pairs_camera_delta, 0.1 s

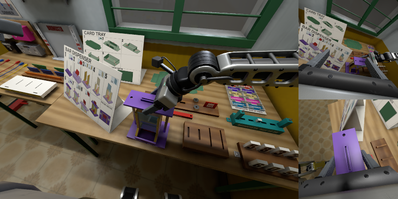R 3 11 413, -57 39 72, 30 -72 63, 75. L -278 -127 216, 50 -21 84, 87 17 -47, 110. Base. Camera 524, 0 -66 -75

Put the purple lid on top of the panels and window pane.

R: position x=+0 y=+2 z=+4 grip=-10
